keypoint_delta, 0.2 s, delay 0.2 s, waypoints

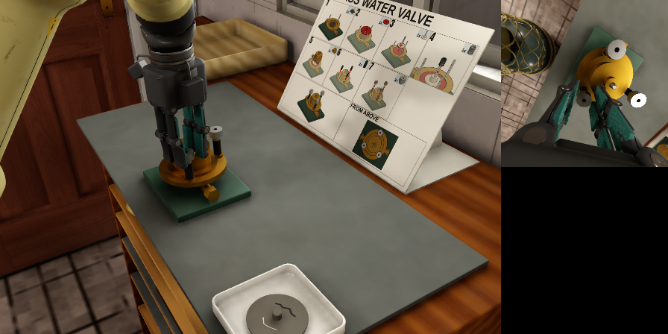R -126 405 706, 0 100 0, 73 0 69, 30. Camera 1405, -2 53 85, 100 5 0

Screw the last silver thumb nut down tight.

R499481500501501500501500501
